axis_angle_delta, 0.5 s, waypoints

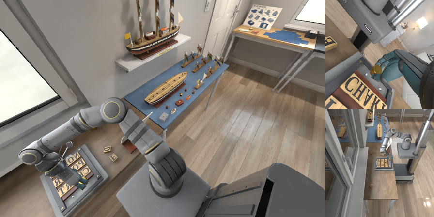R 326 253 81, 0 0 -100, -100 -8 0, 20, tips 13 23 104, 20 56 105, 5 56 105. Base. Head -48 50. Camera -9 101 696, 43 -49 -76, -75 -67 0

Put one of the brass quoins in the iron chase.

position: 0.0 -0.2 -2.8; gripper: 0.6; thumb: 0.2 1.9 -0.6; index: -0.1 -1.1 -0.3; middle: 0.0 -0.9 -0.3
head: 0.1 0.0
